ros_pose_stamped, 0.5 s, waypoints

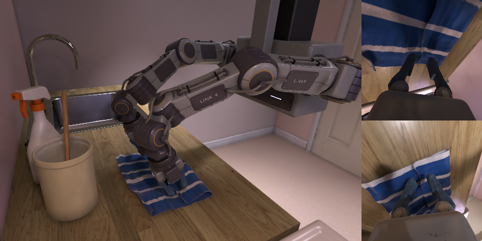R 442 -114 41, -38 0 -92, -92 0 38, 22. L 444 114 41, -38 0 -93, -93 0 38, 22. Base. Camera 679 550 440, -44 -80 -39, -88 47 3
right_pose: {position: {x: 0.4417, y: -0.1135, z: 0.0407}, orientation: {x: 0.693, y: -0.694, z: -0.137, w: 0.138}}
right_gripper: {position: 0.0217}
left_pose: {position: {x: 0.4443, y: 0.1141, z: 0.0407}, orientation: {x: 0.692, y: -0.695, z: -0.137, w: 0.136}}
left_gripper: {position: 0.0217}
base: {forward: 0.0000, left: 0.0000, turn_left: 0.000}

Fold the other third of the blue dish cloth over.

right_pose: {position: {x: 0.5303, y: -0.1118, z: 0.0595}, orientation: {x: 0.707, y: -0.707, z: 0.000, w: 0.002}}
right_gripper: {position: 0.0218}
left_pose: {position: {x: 0.5324, y: 0.1139, z: 0.0595}, orientation: {x: 0.706, y: -0.708, z: 0.000, w: -0.001}}
left_gripper: {position: 0.0218}
base: {forward: 0.0000, left: -0.0001, turn_left: 0.000}
